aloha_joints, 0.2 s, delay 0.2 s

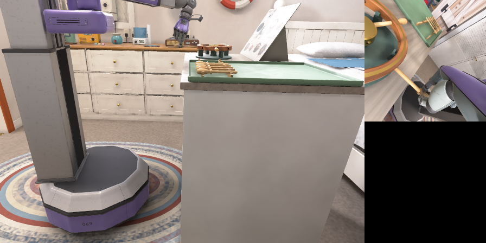R joints -22 83 72 -17 -110 116, 504 136 924, -22 19 -96, -21 -97 -15, 0, tips 14 37 123, 16 61 122, 7 33 74, -8 30 66, -17 31 59. Torso joints 703. Base. Camera 340 -1189 1020, 13 91 -39, 99 -13 2
[-0.385, 1.450, 0.072, -0.304, -1.914, 2.030, 0.00, 0.014, 0.037, 0.123, 0.016, 0.061, 0.122, 0.007, 0.033, 0.074, -0.008, 0.030, 0.066, -0.017, 0.031, 0.059, 0.703, 0.000, 0.000, 0.000]

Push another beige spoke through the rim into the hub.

[-0.380, 1.450, 0.077, -0.307, -1.912, 2.026, 0.00, 0.016, 0.044, 0.120, 0.017, 0.055, 0.121, 0.007, 0.033, 0.073, -0.009, 0.030, 0.064, -0.017, 0.031, 0.059, 0.703, 0.000, 0.000, 0.000]
